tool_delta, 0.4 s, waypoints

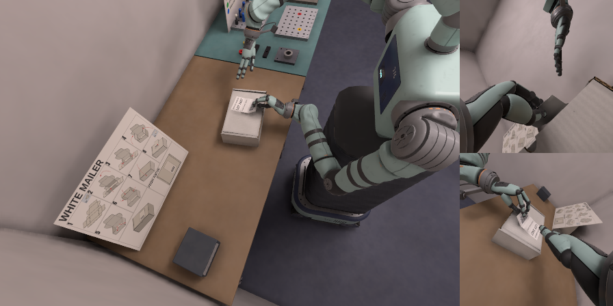R -3 756 781, 2 100 3, -50 4 -86, 25, tips 47 87 62, 22 120 82, 4 129 85. L 13 795 604, -88 44 19, 43 90 -10, 0, tips 16 -35 104, 23 -41 105, 4 -45 105. Base. Camera 896, -10 89 44, 99 12 0

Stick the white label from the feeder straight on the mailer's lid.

R503509504t500500500i500499501m500500499 L499499501500495497500t502483492i494512494m500505497 B500500500
